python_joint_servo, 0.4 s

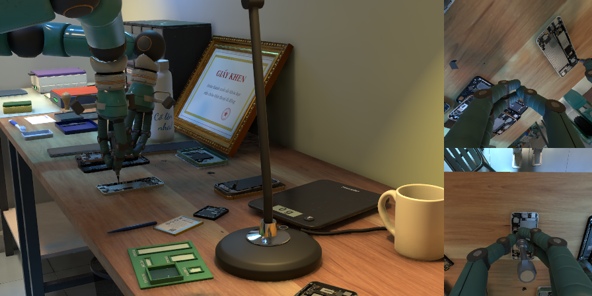R joints 125 52 -102 100 102 -68 -23, 505 -87 67, 0 0 -100, -6 100 0, 3, tips 0 -9 145, 12 9 146, -12 13 145. L joints 108 31 -73 51 -78 94 -95, 580 46 54, -29 -12 -95, -70 -65 29, 0, tips 0 6 145, 12 -4 146, -12 -3 146. Torso joints 382. Base. Camera 172 -1256 391, 43 87 -25, 90 -45 -2
right.servo_j([2.183, 0.903, -1.776, 1.746, 1.774, -1.184, -0.398])
right.gripper.move(0.003)
right.move_thumb(0.000, -0.009, 0.145)
right.move_index(0.012, 0.009, 0.146)
right.move_middle(-0.012, 0.013, 0.145)
left.servo_j([1.880, 0.544, -1.277, 0.886, -1.358, 1.637, -1.661])
left.gripper.move(0.000)
left.move_thumb(0.000, 0.006, 0.145)
left.move_index(0.012, -0.004, 0.146)
left.move_middle(-0.012, -0.003, 0.146)
torso.move(0.382)
base.move(0.000, 0.000, 0.000)

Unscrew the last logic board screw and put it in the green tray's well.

right.servo_j([2.231, 0.885, -1.837, 1.744, 1.808, -1.145, 0.317])
right.gripper.move(0.000)
right.move_thumb(0.000, 0.011, 0.134)
right.move_index(0.012, -0.001, 0.142)
right.move_middle(-0.012, -0.009, 0.135)
left.servo_j([1.882, 0.546, -1.277, 0.889, -1.357, 1.638, -1.660])
left.move_thumb(0.000, 0.004, 0.144)
left.move_index(0.012, -0.002, 0.145)
left.move_middle(-0.012, -0.002, 0.146)
